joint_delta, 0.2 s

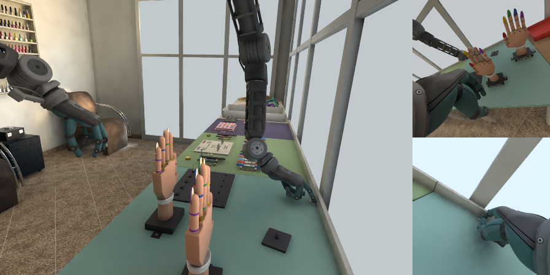R joints 10 41 -120 67 59 -47 -142, -158 -421 -5, -19 -9 -98, -88 -42 21, 0, tips 33 78 95, 29 111 121, 5 40 64, -10 38 58. L joints 42 56 -107 119 70 -34 -62, 150 122 203, -1 -2 -100, 49 87 -2, 24, tips 15 -27 124, 24 -67 125, 6 -67 125, -10 -40 66. Torso joints 675. Camera -503 283 425, 72 -63 -28, -66 -75 2

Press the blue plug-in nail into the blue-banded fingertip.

R502499501501499500500500t500500500i500498501m500500501r500500500 L500500500500500500500501t500500500i501500500m500499500r500500500
